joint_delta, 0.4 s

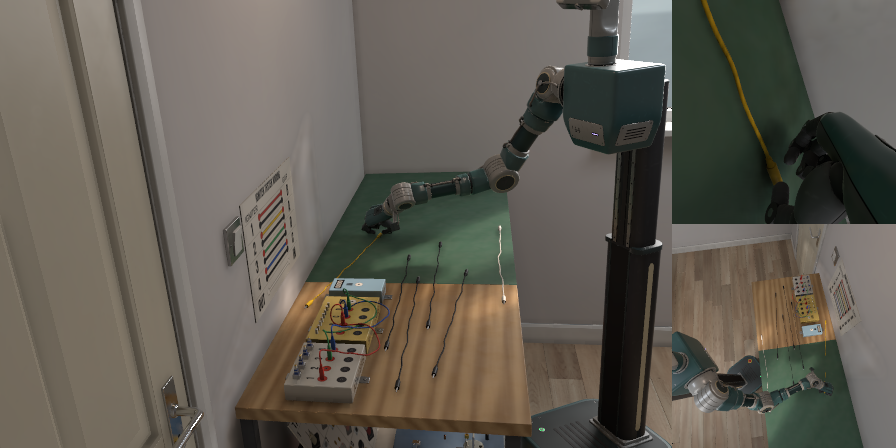R joints 13 28 6 67 -20 -60 20, 485 -562 11, -31 -48 -82, 84 -55 0, 10, tips 17 29 106, 18 65 108, 7 43 74, -10 40 66, -22 39 59. Torso joints 874. Base. Camera 1282 1452 851, -29 -89 -34, -94 33 -8

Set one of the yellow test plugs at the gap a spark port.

R504496497476491519512500t500500500i500501500m500500500r500500500l500500499 B500500500
